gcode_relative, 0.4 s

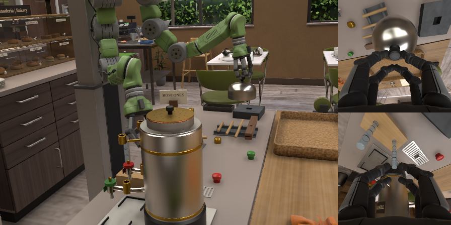R 338 -468 909, 31 -30 -90, 69 72 0, 16, tips 19 -16 146, 18 16 147, -18 16 147, -18 -16 147. L 552 197 1000, 20 -5 -98, 24 97 0, 21, tips 19 18 146, 18 -19 146, -18 -5 146, -18 5 146. Base. Camera 814 -1413 1331, -36 88 -29, 93 36 -5

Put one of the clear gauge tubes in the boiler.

T1 G91 G1 X0.0 Y0.0 Z0.0 A0.0 B0.0 C0.0 S4.2
T1 M100 (thumb) -0.5 4.0 0.1
T1 M100 (index) 0.0 -4.5 0.1
T1 M100 (middle) 0.0 -6.1 0.1
T1 M100 (ring) 0.0 7.1 0.1
T2 G91 G1 X0.0 Y0.0 Z0.0 A0.0 B0.0 C0.0 S6.1
